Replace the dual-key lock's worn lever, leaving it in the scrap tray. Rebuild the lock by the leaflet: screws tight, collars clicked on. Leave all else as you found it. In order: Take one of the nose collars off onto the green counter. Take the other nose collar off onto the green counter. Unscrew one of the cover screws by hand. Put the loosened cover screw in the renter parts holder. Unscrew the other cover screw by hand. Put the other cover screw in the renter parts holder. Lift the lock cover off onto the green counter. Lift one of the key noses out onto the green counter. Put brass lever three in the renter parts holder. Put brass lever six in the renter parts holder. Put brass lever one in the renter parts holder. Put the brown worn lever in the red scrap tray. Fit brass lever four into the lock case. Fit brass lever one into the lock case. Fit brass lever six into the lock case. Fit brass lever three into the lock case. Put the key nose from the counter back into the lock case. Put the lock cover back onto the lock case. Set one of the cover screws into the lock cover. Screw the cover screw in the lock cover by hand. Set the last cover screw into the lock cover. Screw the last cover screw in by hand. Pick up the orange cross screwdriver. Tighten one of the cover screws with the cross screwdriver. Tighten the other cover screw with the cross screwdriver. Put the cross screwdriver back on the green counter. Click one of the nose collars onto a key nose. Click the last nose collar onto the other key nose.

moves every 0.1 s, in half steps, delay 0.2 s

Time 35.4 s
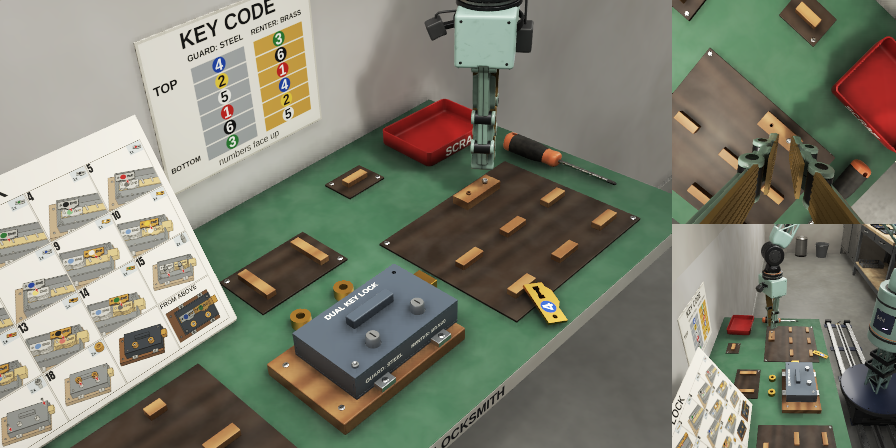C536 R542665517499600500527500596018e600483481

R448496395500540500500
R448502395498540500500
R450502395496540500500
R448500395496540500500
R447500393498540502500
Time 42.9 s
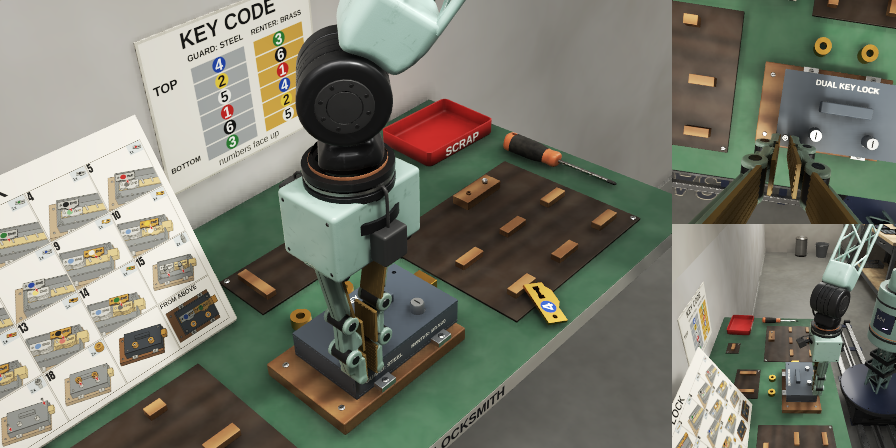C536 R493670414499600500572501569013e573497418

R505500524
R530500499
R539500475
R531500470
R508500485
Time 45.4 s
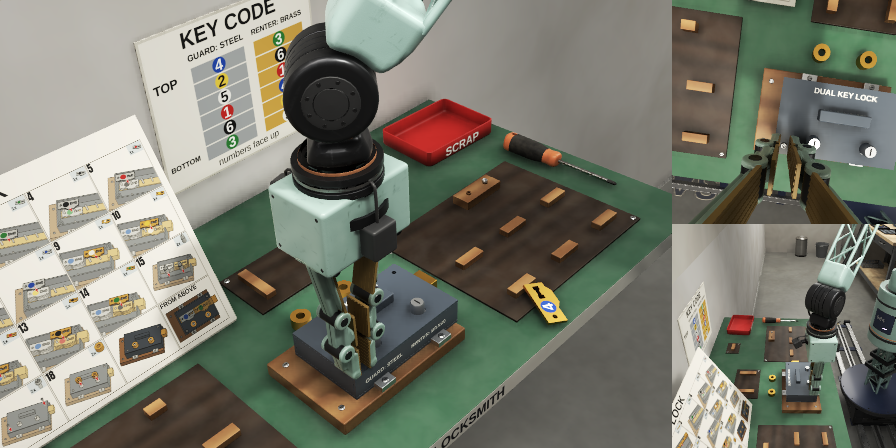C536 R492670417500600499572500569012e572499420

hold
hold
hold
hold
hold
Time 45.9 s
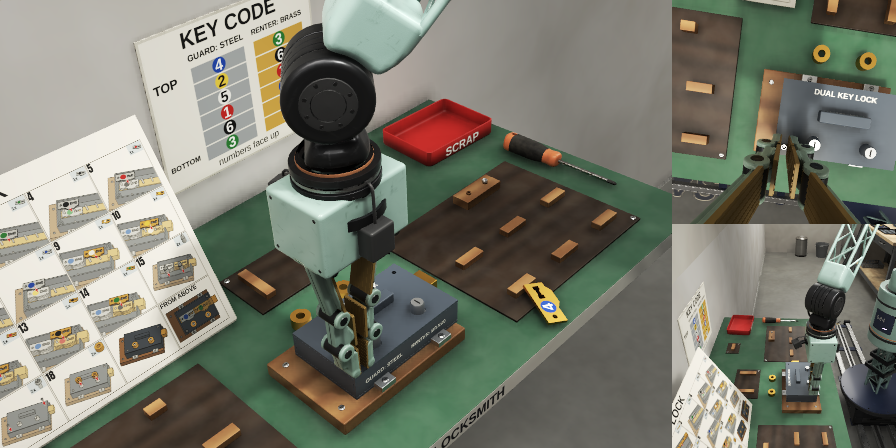C536 R492670417501600500572499569008e572499419

hold
R500496500
R500496500500494500500
R500494500500466500500
R500494500500434500500
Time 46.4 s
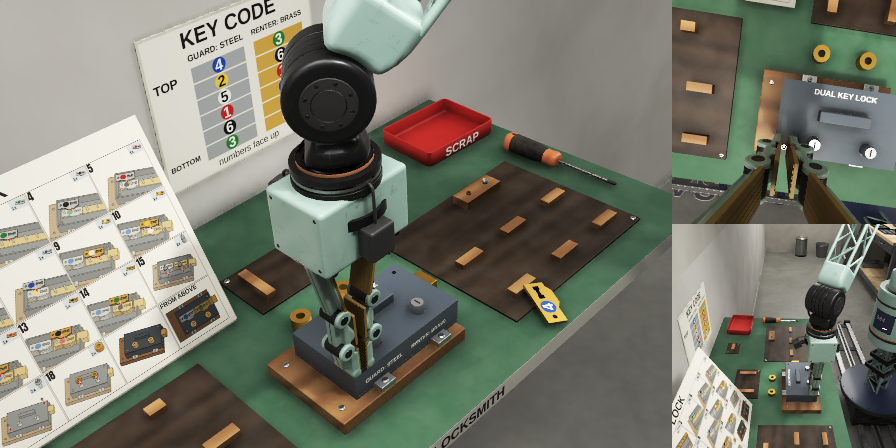C536 R492670417500600500572500569007e572499419

R502494500500418500500
R502494500500414500500
R502494500500416500500
R500494500500416500500
R500494500500416500500
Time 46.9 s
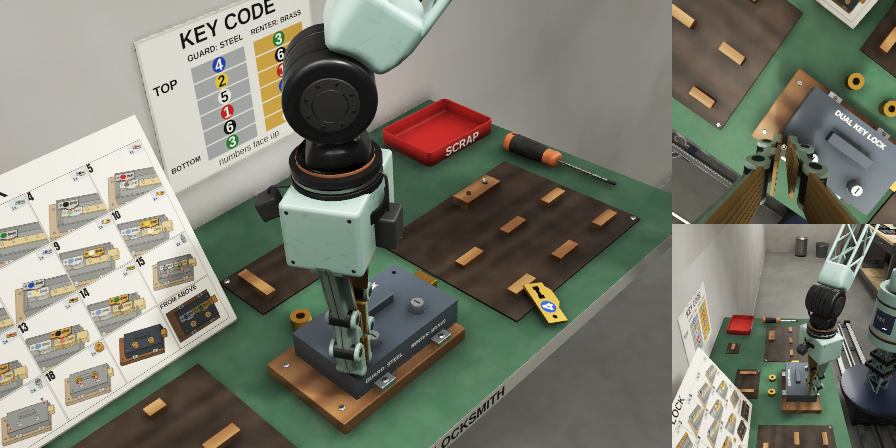C536 R492670417500600500524500597007e572499419

R500494500500416500500
R500494500500416500500
R500496500500416500500
R500496500500416500500
R500496500500416500500
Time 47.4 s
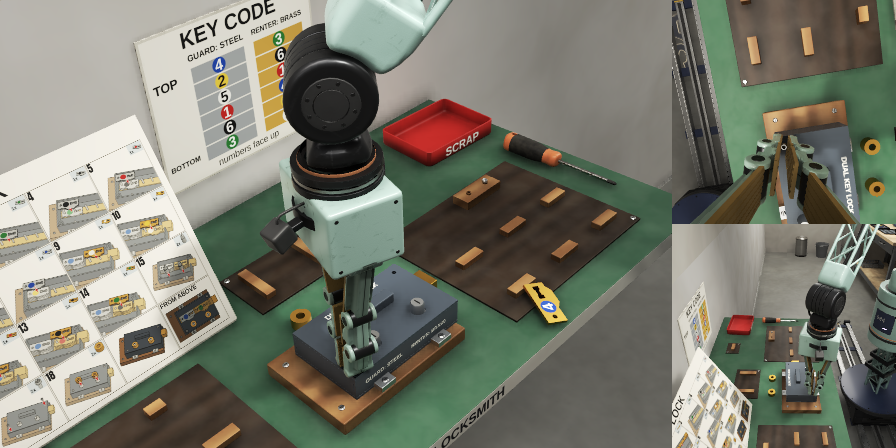C536 R492670417500600500442500582007e572499419

R500496502500416500500
R500496502500416500500
R500496500500416500500
R500496500502416500500
R500496500502416500500
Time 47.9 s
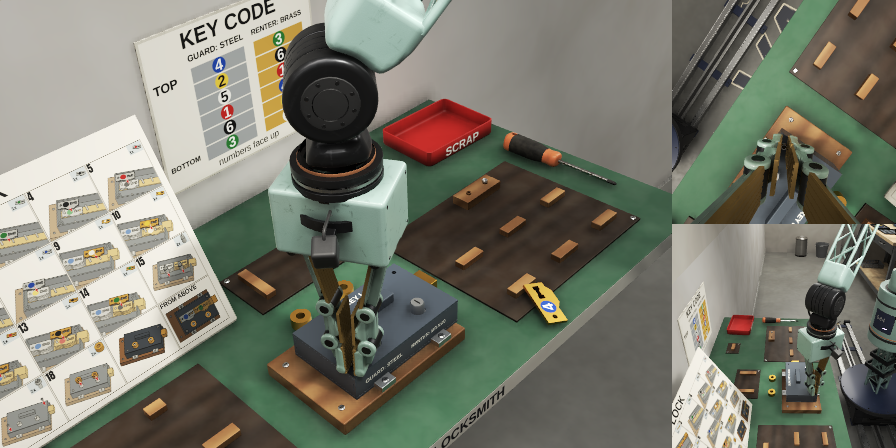C536 R492670417500600500403500526007e572499419

R500498500500416500500
R500500500500416500500
R500500502500414500500
R500500500500416500500
R500502500500416500500
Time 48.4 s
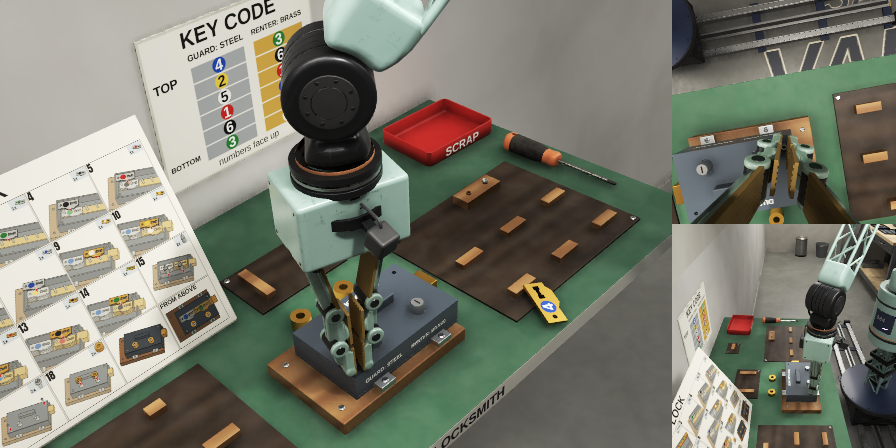C536 R492669417500600500417500444007e572498419

R500502500500416500500
R500500500500422500500
R500496500500450500500
R500494500500482500500
R500494500
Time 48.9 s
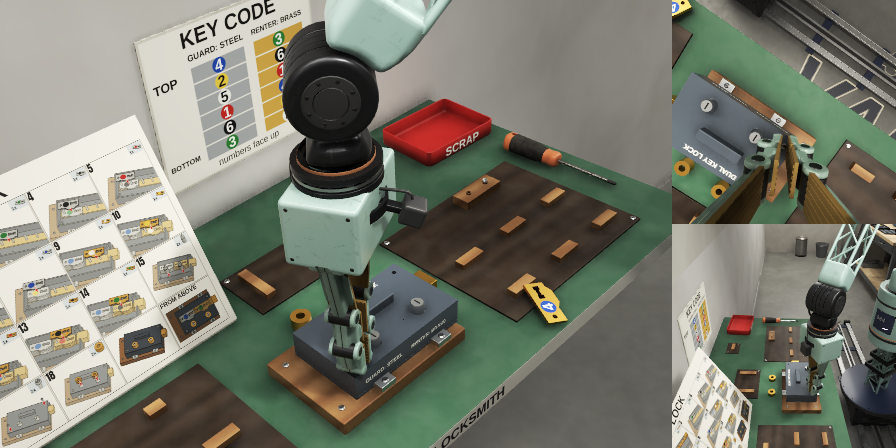C536 R492669417500600500476500403007e572498419

hold
hold
R500490500
R502476504
R508464517500508500500
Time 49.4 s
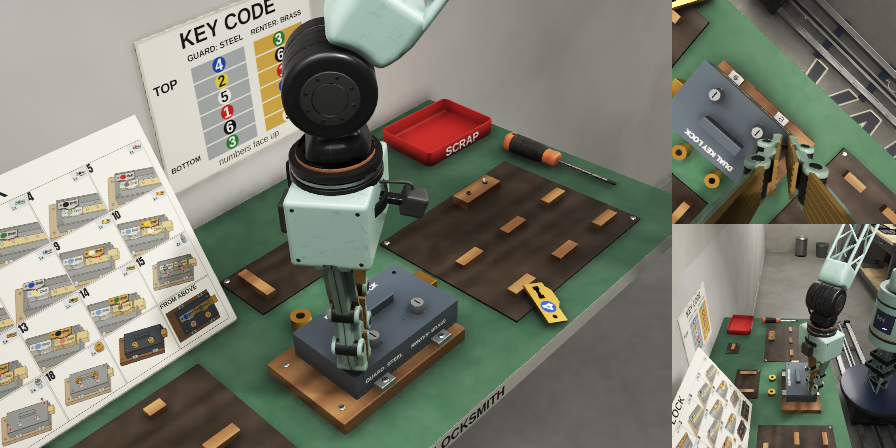C536 R492668417500600500479500402007e573497419

R516464536500516500500
R530472565498530500500
R540484588498540498500
R546494599500546498500
R548498601502546498500
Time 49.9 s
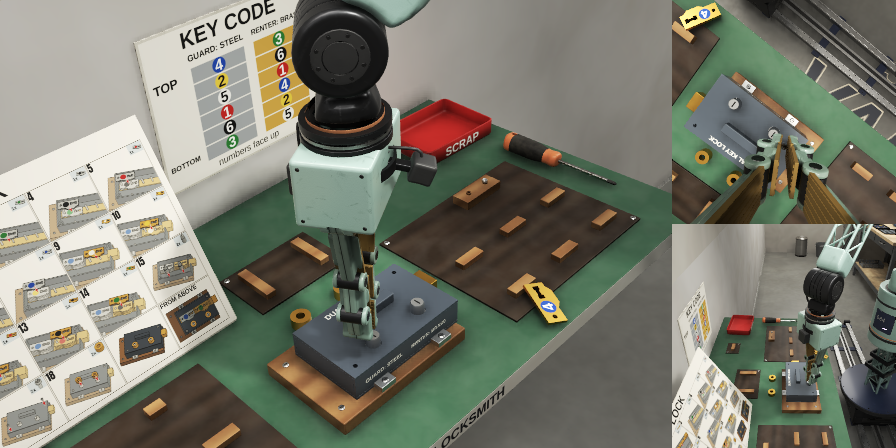C536 R496661426499600500464499407007e579490427

R546500601502546498500
R546500601502546498500
R546500599502546498500
R546500599504546498500
R546502599504546498500
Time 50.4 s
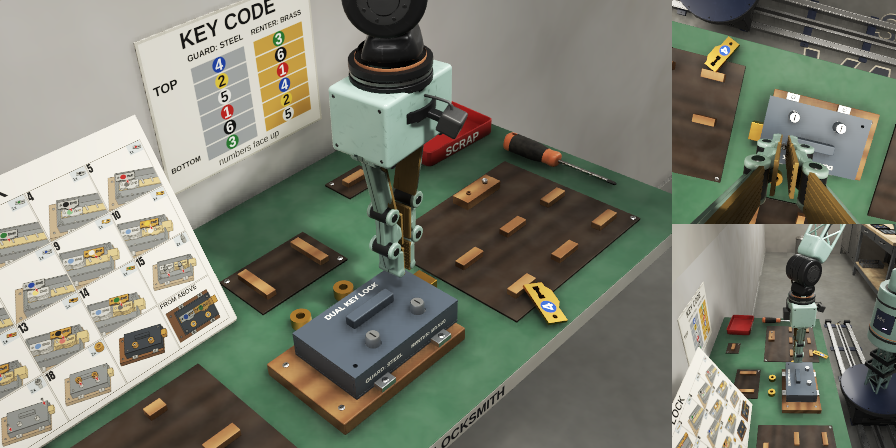C536 R509660453499600499428498430007e585485444

R546500599504546498500
R546500601502546498500
R546498601502544498500
R546500601502546498500
R546500599504546498500
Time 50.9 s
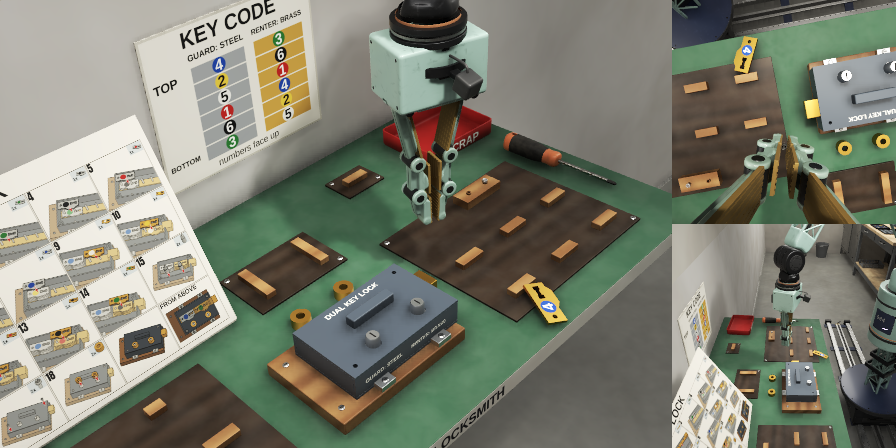C536 R521660480499600499406499466007e592483460

R546502599504546498500
R546506597504544498500
R543524590502540500500
R535542574502534500500
R522556548504522498500
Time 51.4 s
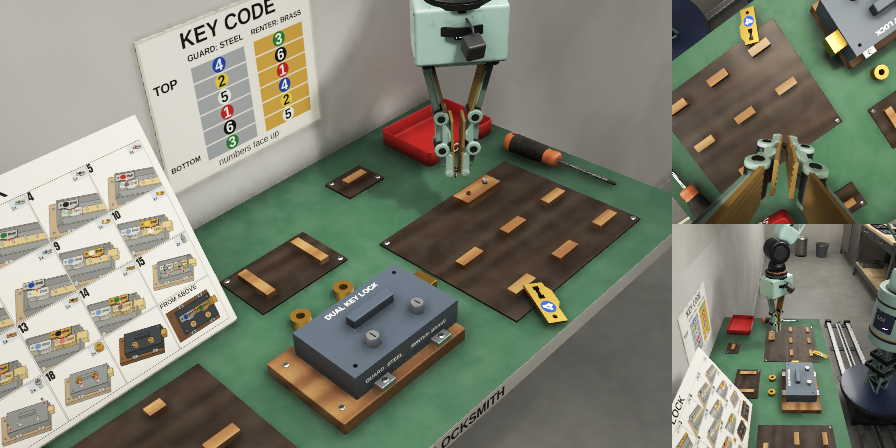C536 R532660503500600499400500504007e597483473

R509556523504510498500
R503542506504504500500
R502520500
hold
R498500500
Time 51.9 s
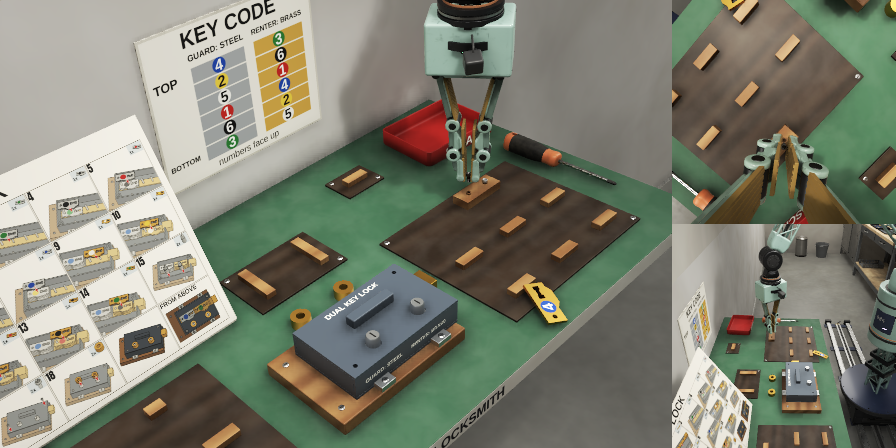C536 R537673515500600499402500522007e594490483

hold
hold
R500510500
R500516500
R500522500
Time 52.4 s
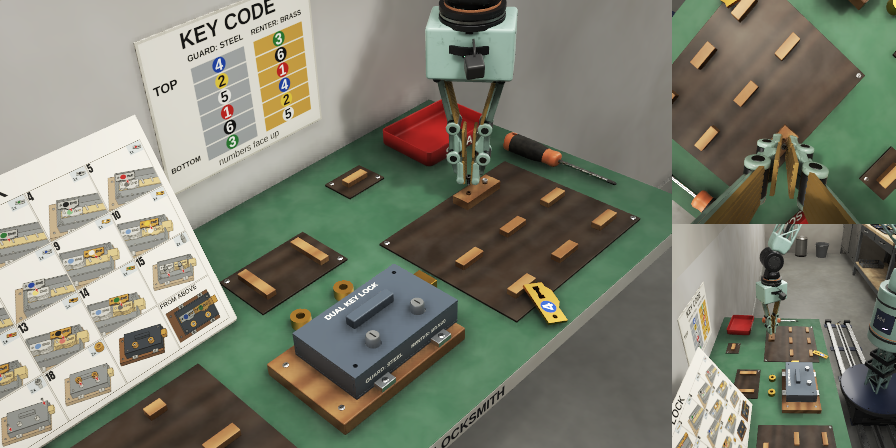C536 R537673515500600500402500522007e594491483

R500520500
R500520500
R500518500
R500512500
R500504500
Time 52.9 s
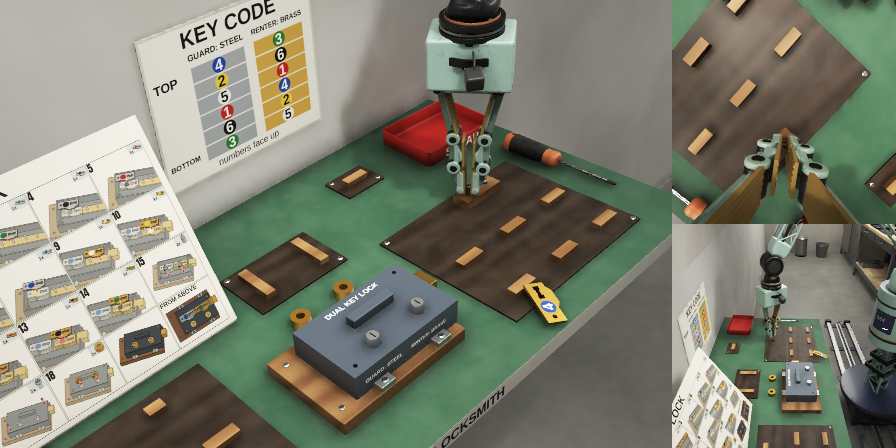C536 R537678515500600500402500522007e591494484

hold
hold
R500500500500500500510
hold
hold
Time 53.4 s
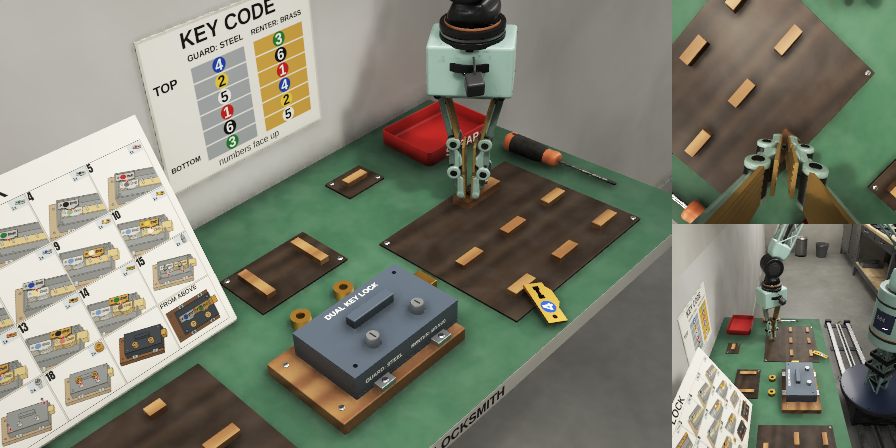C536 R537679515500600500402500522007e591494485

hold
R500494500
R500486500
R498462496
R495432493
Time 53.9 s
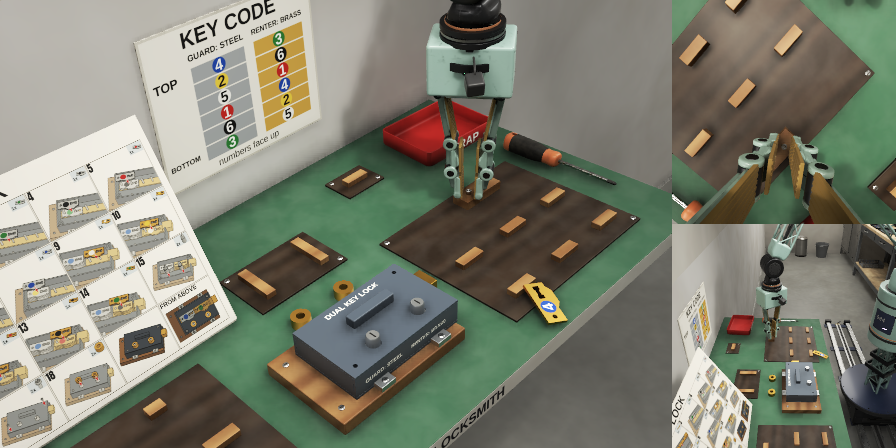C536 R537679515500600500402500522017e592493484

R487416475500506498500
R477426454500512498500
R462452430500516498514
R454476413500518498500
R449492403500520500500
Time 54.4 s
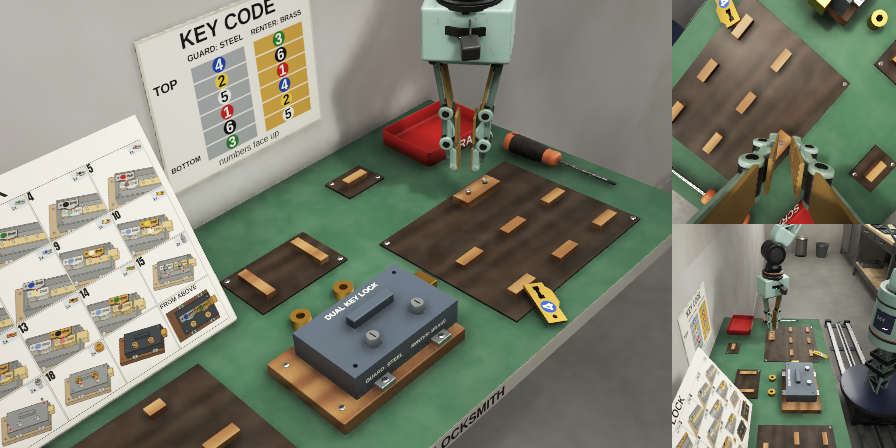C536 R533662508500600500404500527017e597483474

R448500399498522500500
R448500399498522500500
R446502402498522500500
R446502402498522500500
R448500399496522502500
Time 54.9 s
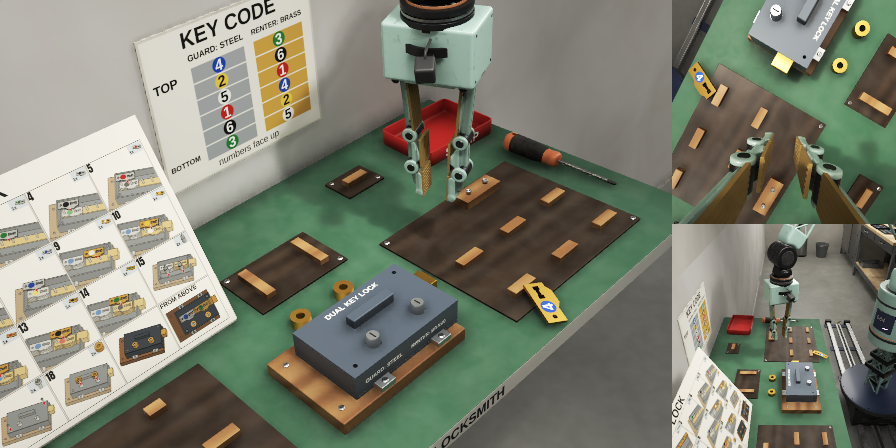C536 R520660483501600501411500545031e589484457

R446500402496522502500
R448500401496522502500
R448502401498522502500
R449502403498520502500
R454506415498518502500
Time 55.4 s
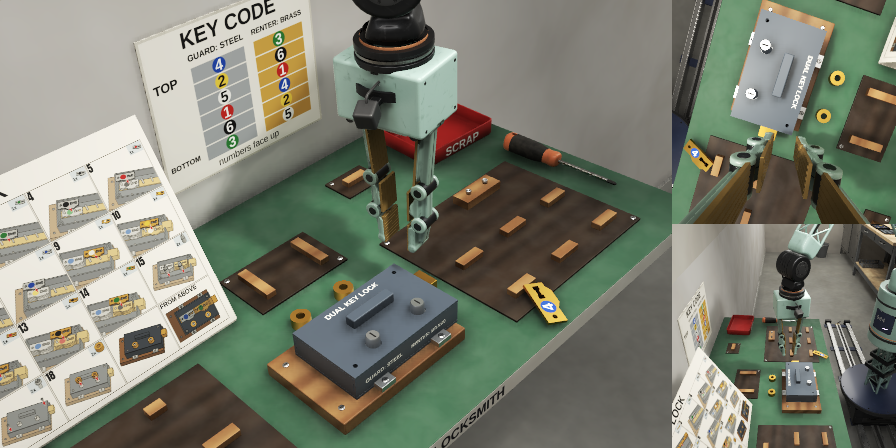C536 R506660456501600501422500563031e582488441

R466514433496514502500
R479516458496510502500
R490512483
R498506498
hold
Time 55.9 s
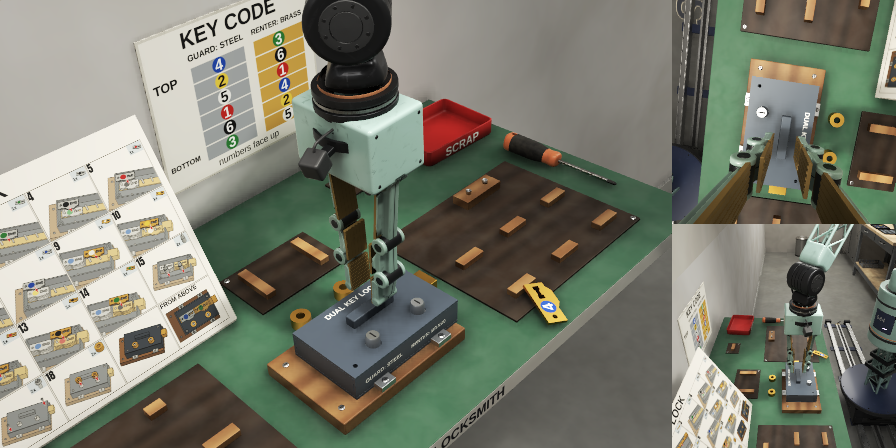C536 R497662439501600501431500573031e578492432

hold
R500500500
hold
R500506500
R500516500
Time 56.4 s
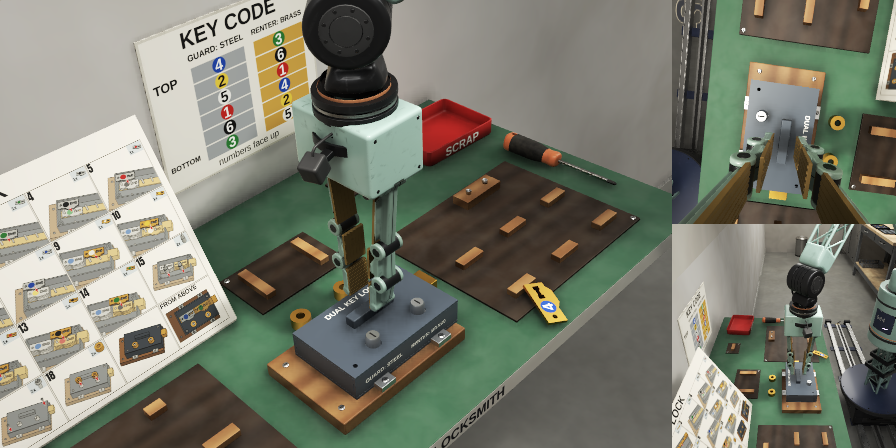C536 R497663439500600500431500573031e577492433

R500524500
R500528500
R500524500
R500516500
R502506500
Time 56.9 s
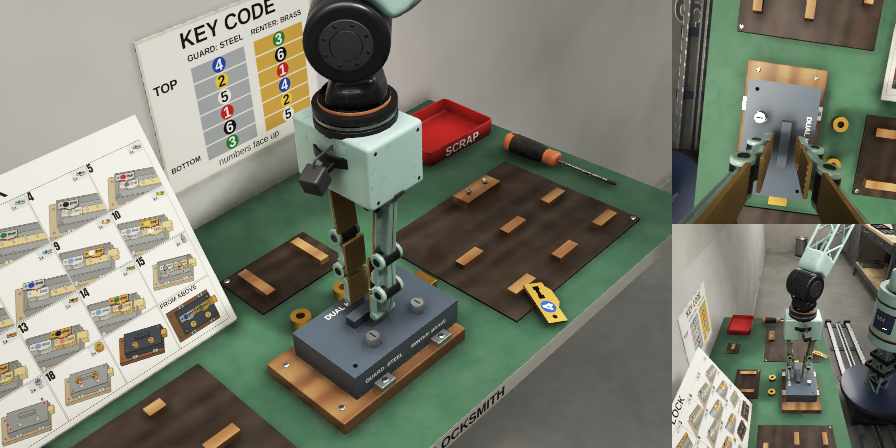C536 R497667439500600500431500573031e575495433

hold
hold
R500500500
R500500500500500500468
hold
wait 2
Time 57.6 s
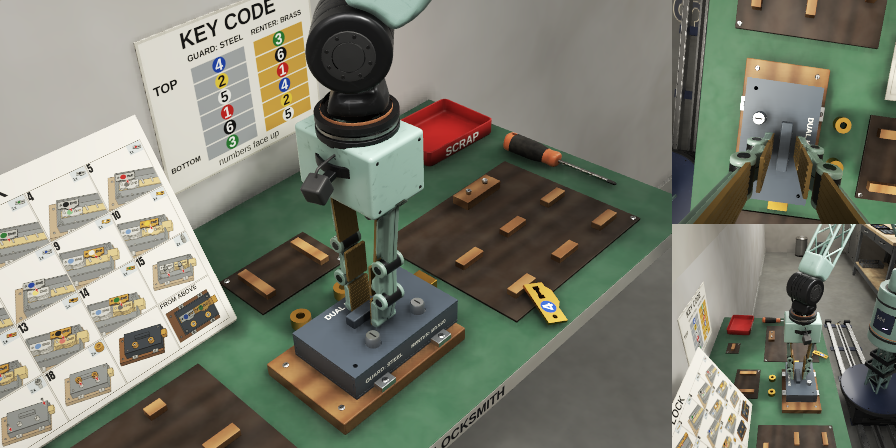C536 R497669439500600500431500573031e574496433

hold
hold
R500494500
R500484500
R500472500
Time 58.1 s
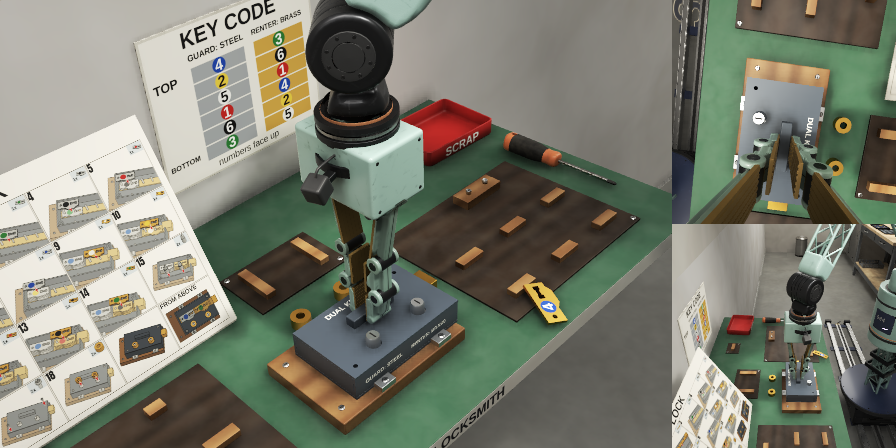C536 R497669439500600500431500573015e574496433

R500466500
R493464509
R482466522
R465472542
R447482565
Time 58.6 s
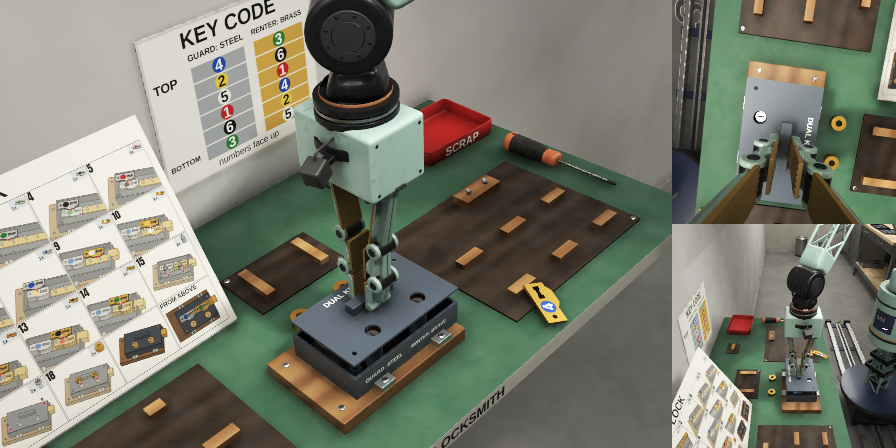C536 R496662440500600500431500573015e577492434

R437492582
R433498586
R433498584
R433498584
R435504584
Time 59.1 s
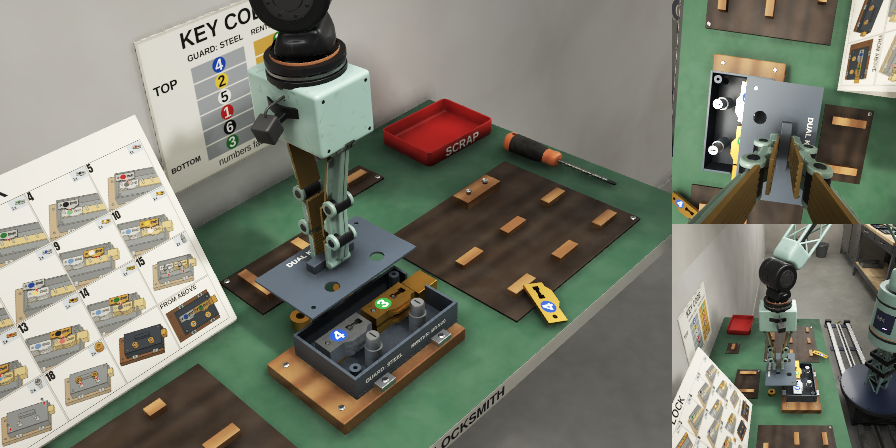C536 R484659456502600499431502573015e572500443

R437518580
R447542567
R461566547
R479576527
R491570511
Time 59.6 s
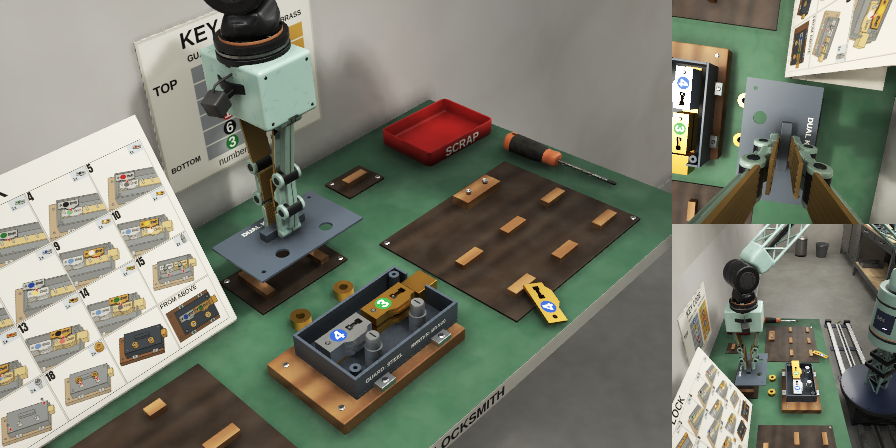C536 R466665478502600499431502573015e562520457

R498548500
R500524498
R502506498
R502500498
hold
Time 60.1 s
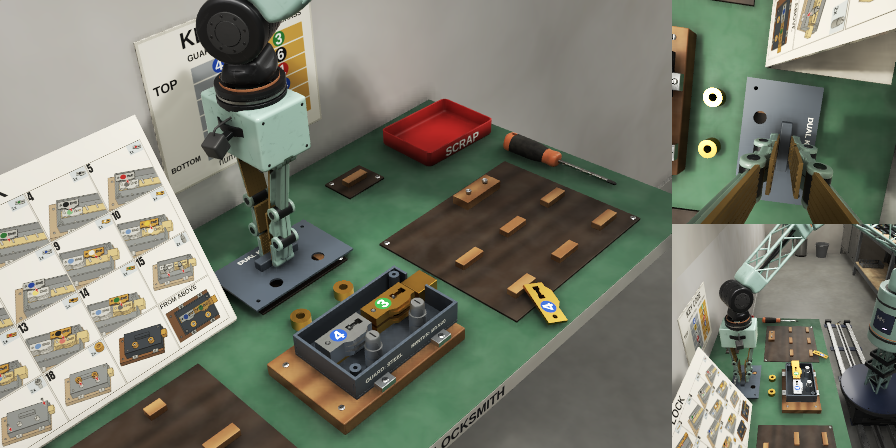C536 R464679481500600500431500573015e558527458

hold
R500502500500500500517
hold
hold
hold
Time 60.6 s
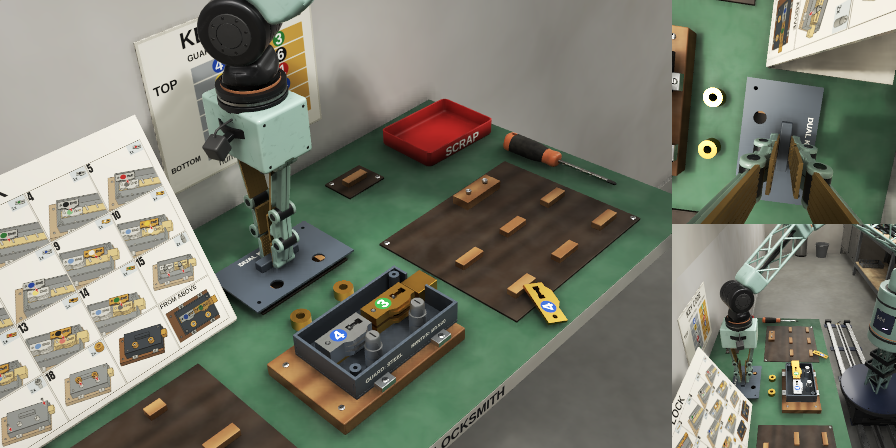C536 R464679480500600500431500573015e558527458

hold
hold
R500496500
R500482500
R502464498
R509438491
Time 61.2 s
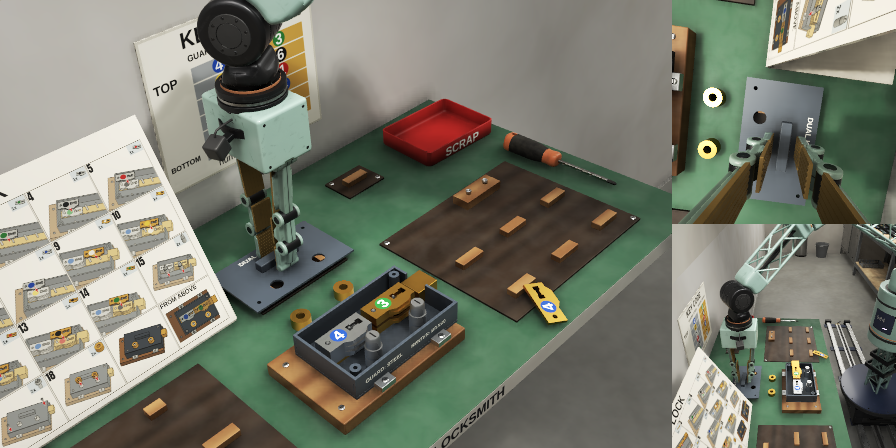C536 R464678481500600500431500573032e559526458

R520420482
R540428465
R559450451500500498495
R571478437
R579490431
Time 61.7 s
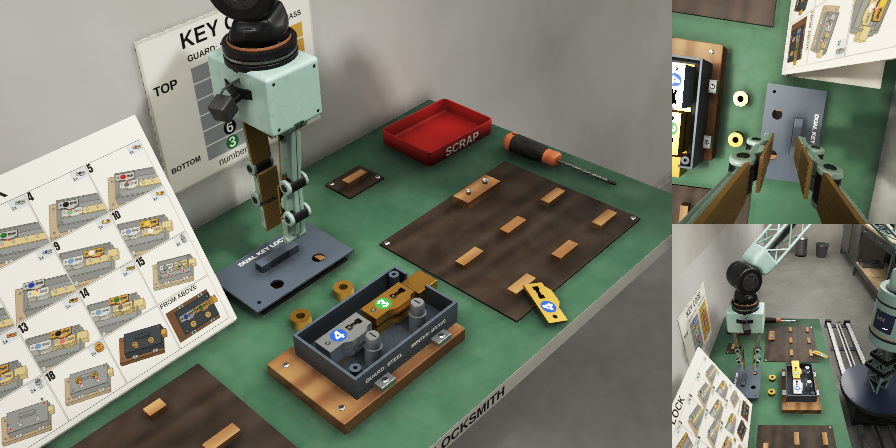C536 R472662474499600500431499573032e567509453

R580498428
R582500430
R582500428
R580502428
R581500430
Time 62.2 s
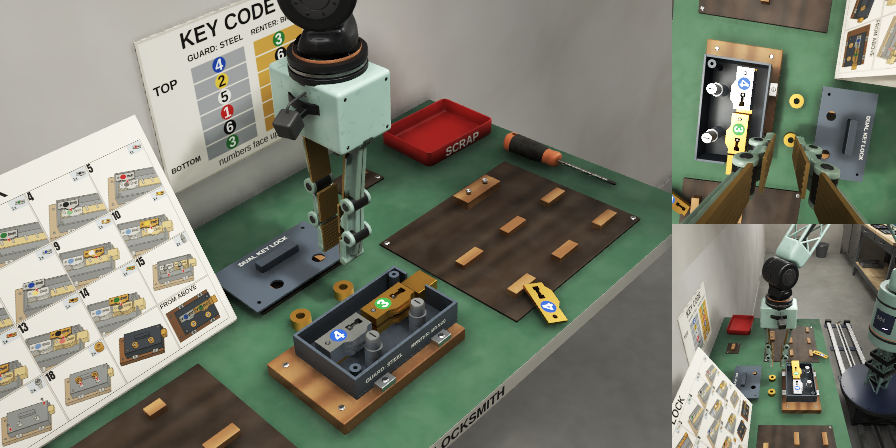C536 R493661455498600501431498573027e577493442

R577504433
R564510444
R546514460
R524514481
R507510493
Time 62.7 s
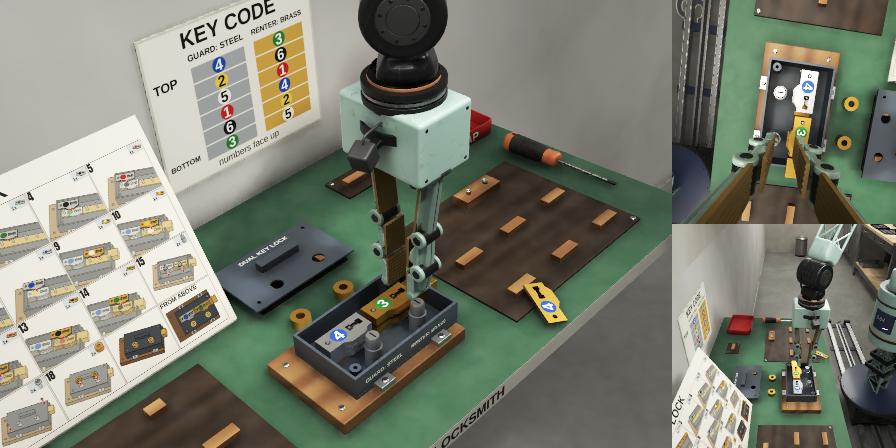C536 R511663440498600501431498573027e584485433

R498506500
hold
hold
hold
R502520500
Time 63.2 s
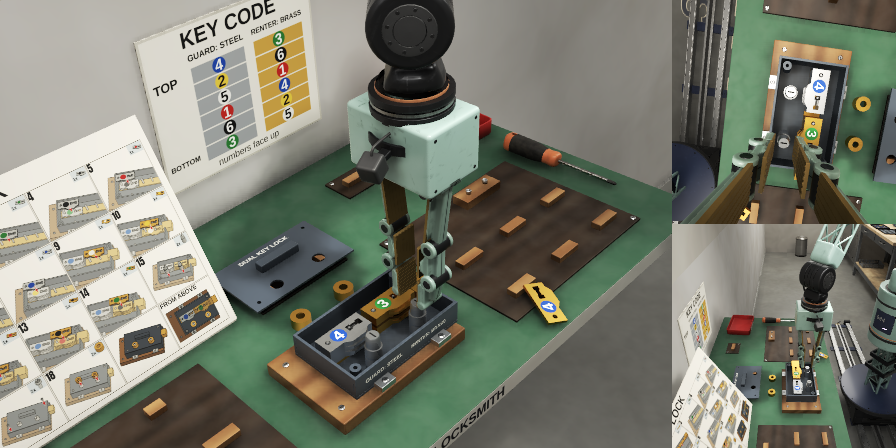C536 R511664439500600500431500573027e583486433

R502536500
R500534500
R500512500
R500502500
R500502500500500500473
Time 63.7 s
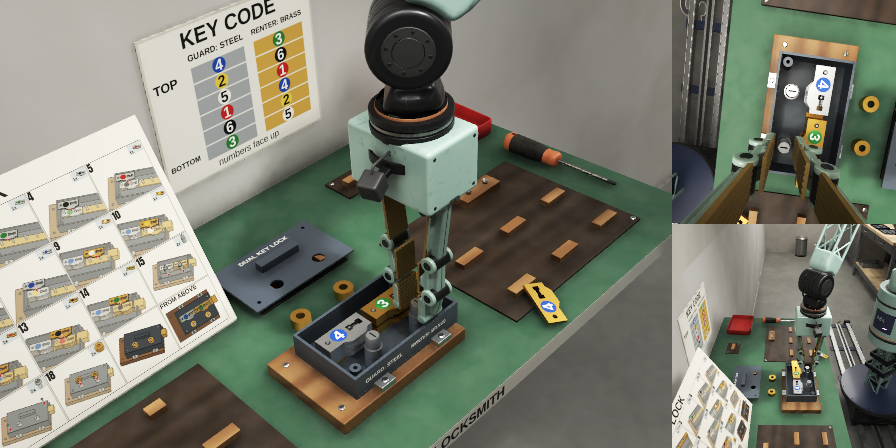C536 R512669439500600500431500573027e580489433

hold
hold
hold
R500498500
R500488500
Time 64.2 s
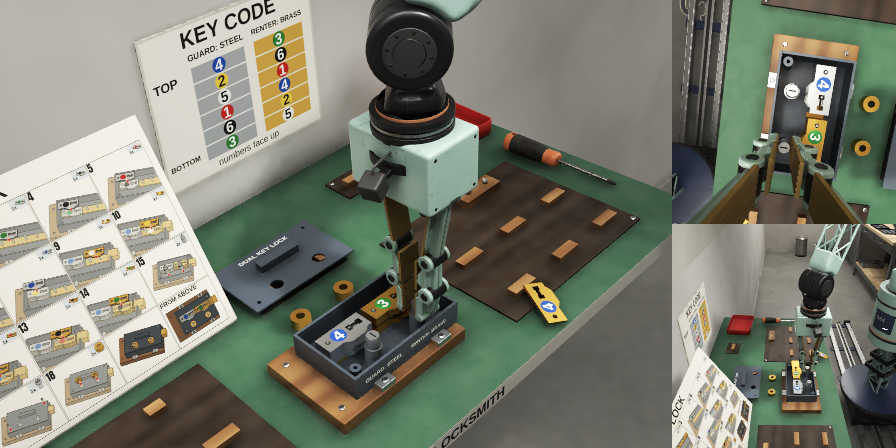C536 R512670439500600500431500573016e580489433

R500474500
R500456500
R502444502
R518448512
R537464524
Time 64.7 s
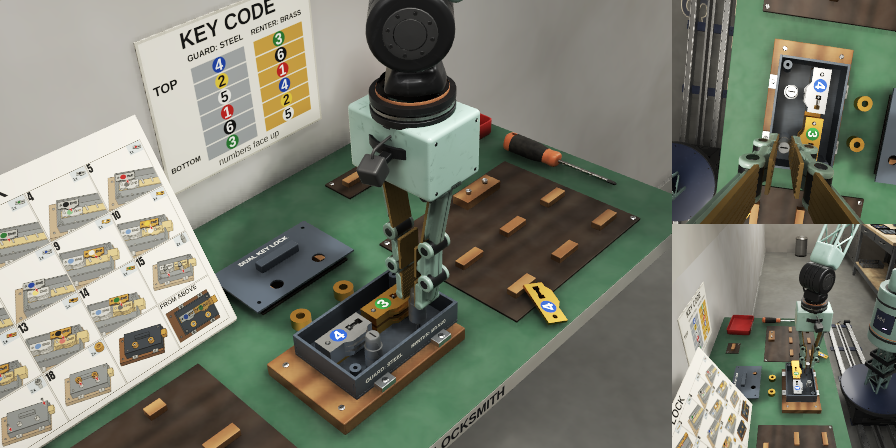C536 R512663439500600500431500573016e583486433

R561488539
R574510550
R568542545
R546570531
R522582516
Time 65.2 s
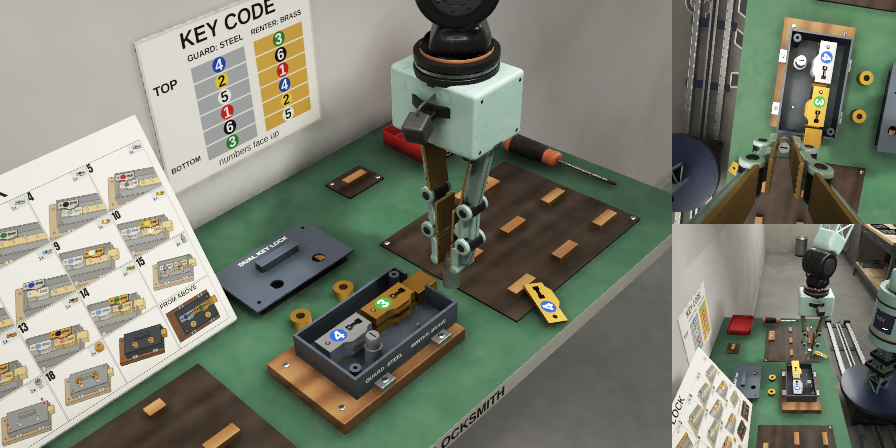C536 R527660449499600499431500573016e592478440

R509570507
R502544502
R500520500
hold
hold
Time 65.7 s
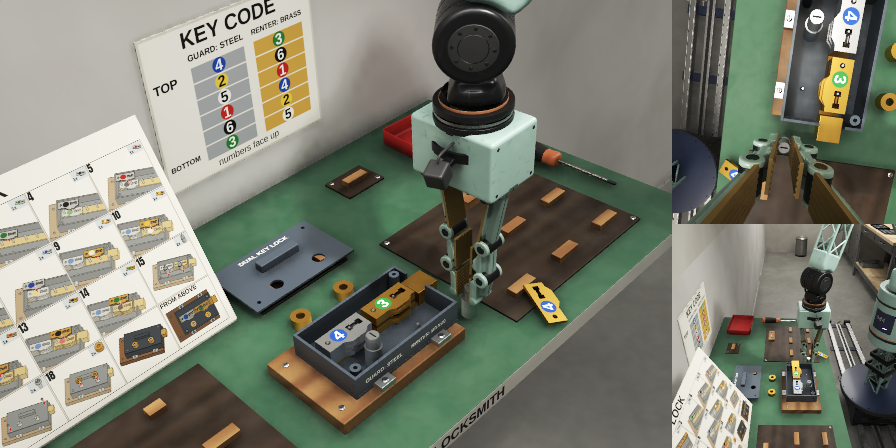C536 R530676451501600500431500573016e583487442

hold
R500500500500500500511
hold
hold
hold
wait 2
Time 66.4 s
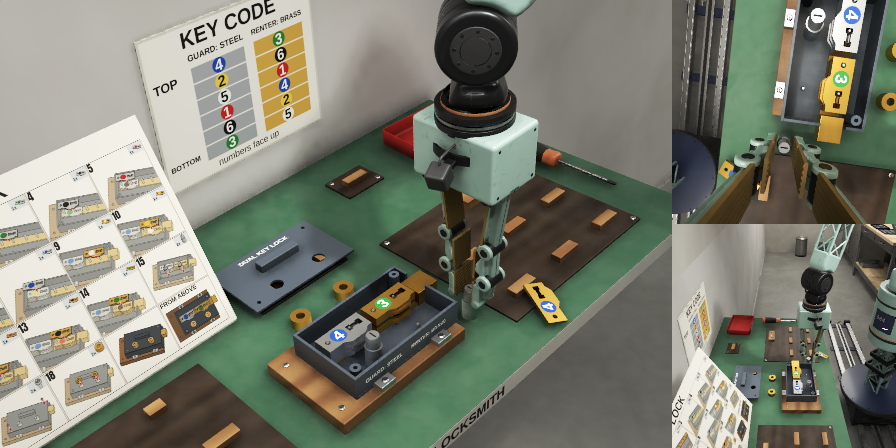C536 R530676451500600500431500573028e584487442

R500490500
R500474500
R494456499
R481444496
R459448493
R434462487
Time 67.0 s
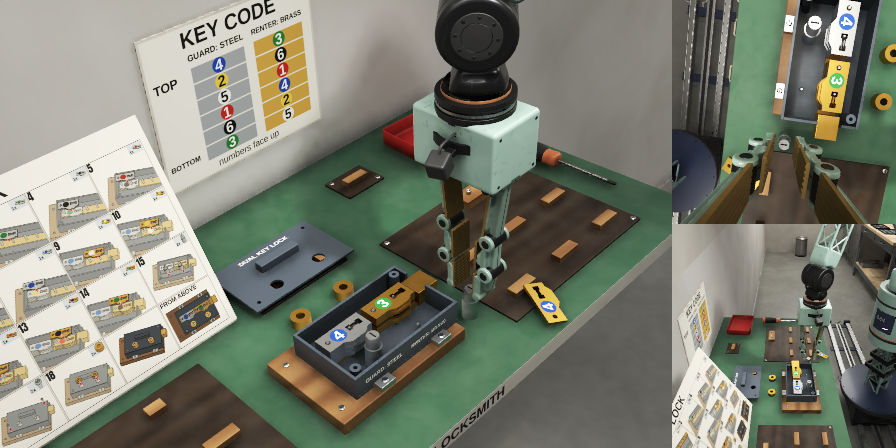C536 R529671451500600500431500573028e587483442

R414484486500500498510
R407502483
R420518485
R445530490
R471528495
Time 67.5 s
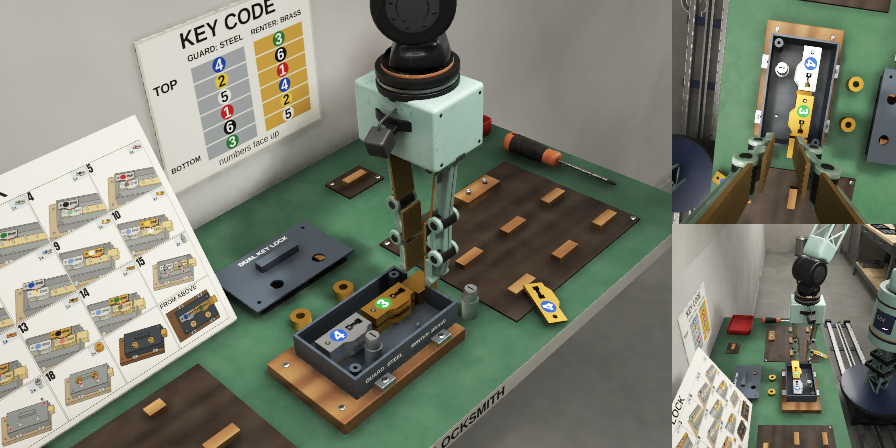C536 R512662448501600500431501573032e584486438

R490520497
R498508498
hold
hold
R500514500
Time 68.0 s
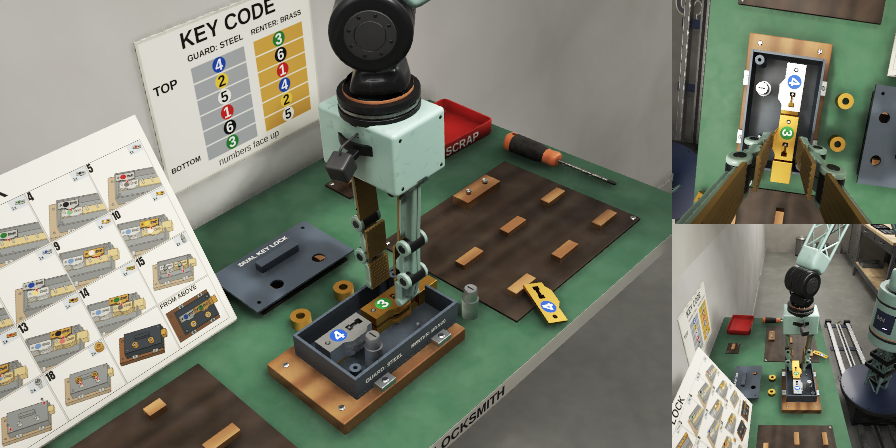C536 R504668446501600500431501573038e578492438

R502526500
R502526500
R500514500
hold
hold
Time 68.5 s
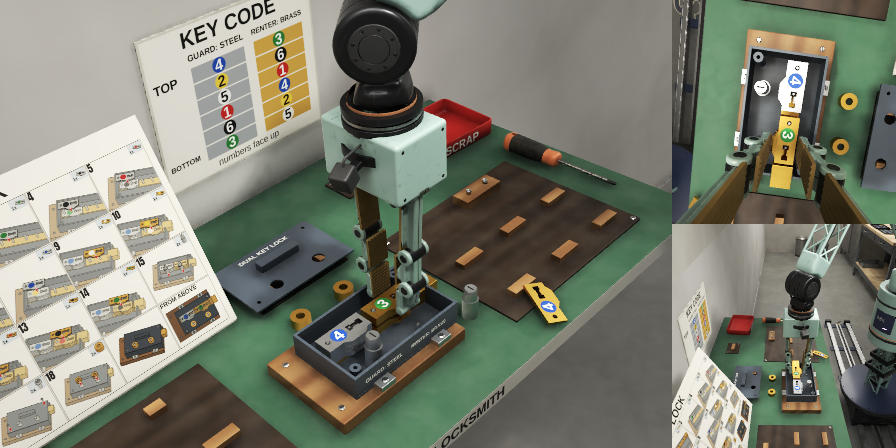C536 R504672446501600500431500573038e576494438

R500498500500500502479
hold
hold
hold
hold
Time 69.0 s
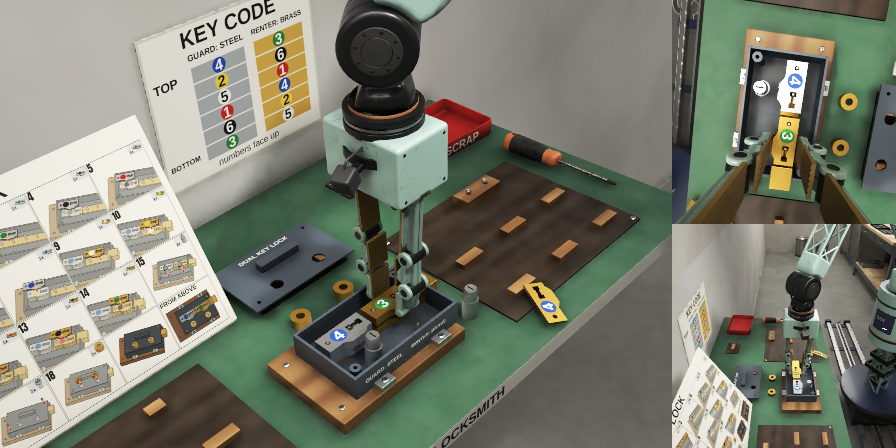C536 R504672446500600500431500573033e576494438

hold
hold
R500494500
R500486500
R502480500
R502478504
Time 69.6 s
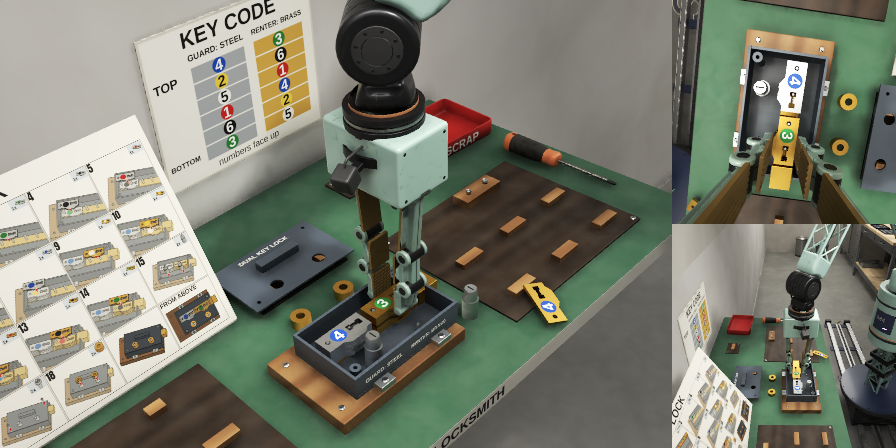C536 R504671446500600500431500573032e577493438

R512474515
R525468527
R546472549
R562484569500500498500
R569494579
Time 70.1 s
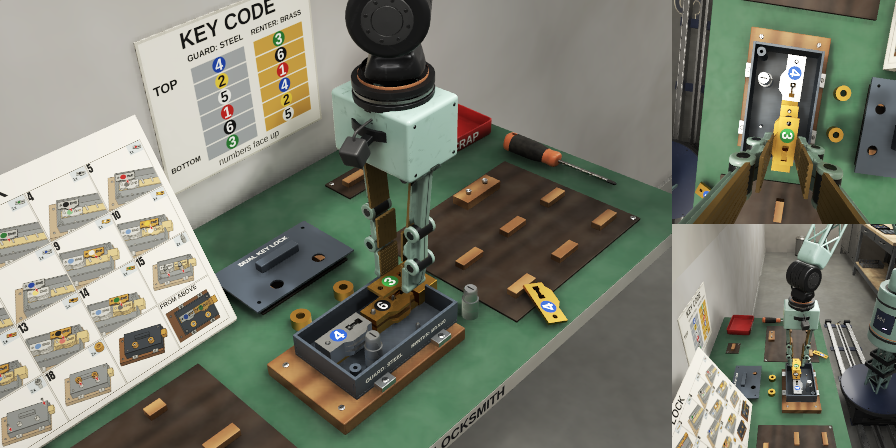C536 R510664452499600500431499573032e583487441

R571500578
R569508577
R567520573
R553544558
R539566542
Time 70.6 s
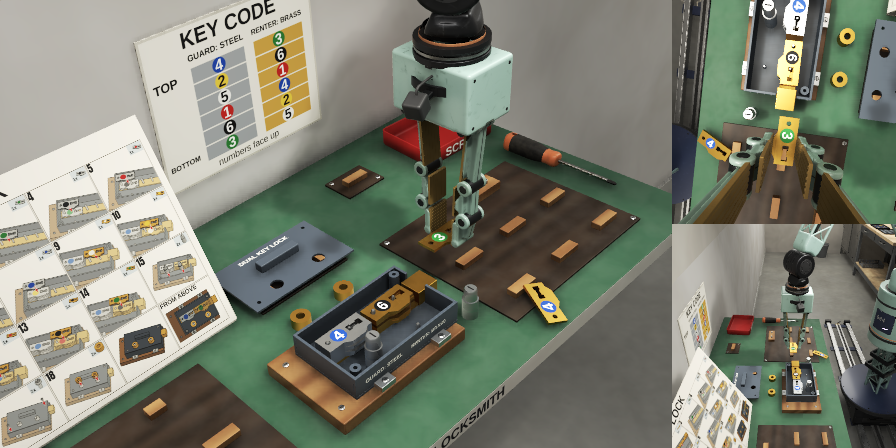C536 R528665472499600499431500573032e591482455

R521572524
R509560509
R502538502
R500518500
R500504500
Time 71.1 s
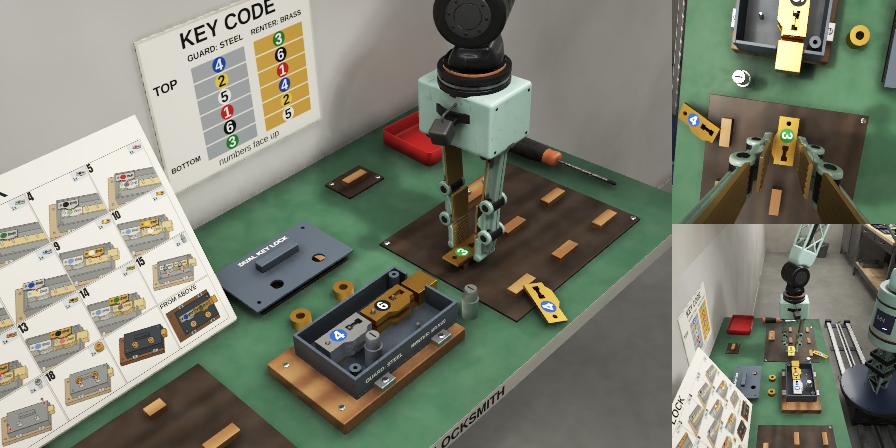C536 R533680478501600500431501573032e584491461

hold
hold
R500502500500500500512
hold
hold
